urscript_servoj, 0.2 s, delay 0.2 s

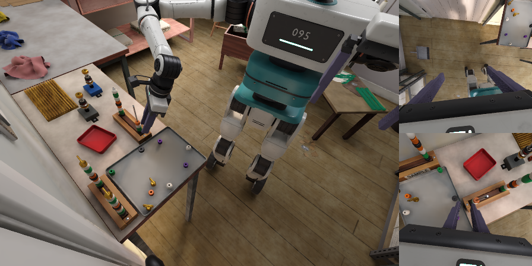R joints 82 62 -92 114 -119 86 99, 477 -354 94, 26 -27 -93, -71 -70 0, 31. L joints 131 37 -94 100 126 -104 66, 380 159 394, 0 0 -100, 0 -100 0, 128. Torso joints 393. Base. Camera 802 10 667, -56 -25 -79, -49 87 8
servoj([1.4246, 1.0885, -1.6047, 1.9836, -2.0793, 1.5051, 1.7318]) # right
rq_move(194) # right
servoj([2.2866, 0.6541, -1.6469, 1.7373, 2.1992, -1.8234, 1.1440]) # left
rq_move(0) # left
set_torso([0.393])
set_base([0.000, 0.000, 0.0000])

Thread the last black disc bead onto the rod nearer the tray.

servoj([1.4090, 0.8713, -1.5994, 1.7424, -2.0387, 1.6249, 2.0849]) # right
servoj([2.2878, 0.6536, -1.6460, 1.7346, 2.2010, -1.8253, 1.1433]) # left
set_torso([0.392])
